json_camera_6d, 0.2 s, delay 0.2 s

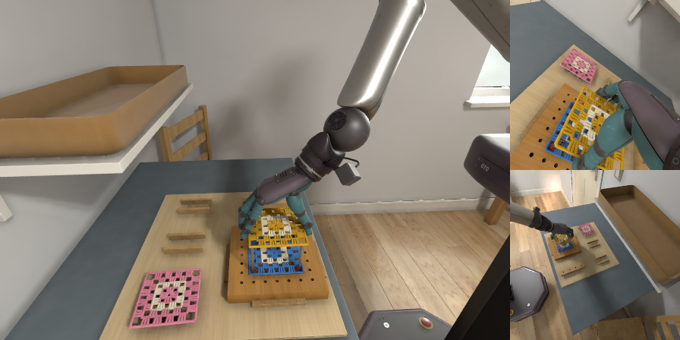R 37 122 509, -4 91 42, -100 -2 -6, 96, tips 16 -21 118, 21 107 124, 4 102 125, -13 103 122, -27 97 106. Base. Camera 1263, -1 -87 -49
{"arm": {"position": [0.037, 0.122, 0.509], "rotation": [0.050, 0.418, -0.907, -0.998, -0.017, -0.062], "gripper": 0.096, "thumb": [0.016, -0.021, 0.118], "index": [0.021, 0.107, 0.124], "middle": [0.004, 0.102, 0.125], "ring": [-0.013, 0.103, 0.122], "little": [-0.027, 0.097, 0.106]}, "base": [0.000, 0.000, 0.000]}

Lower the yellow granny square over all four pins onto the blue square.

{"arm": {"position": [0.036, 0.129, 0.513], "rotation": [0.050, 0.408, -0.911, -0.998, -0.021, -0.064], "gripper": 0.095, "thumb": [0.015, -0.018, 0.120], "index": [0.021, 0.103, 0.124], "middle": [0.004, 0.100, 0.125], "ring": [-0.013, 0.100, 0.122], "little": [-0.028, 0.099, 0.105]}, "base": [0.000, 0.000, 0.000]}
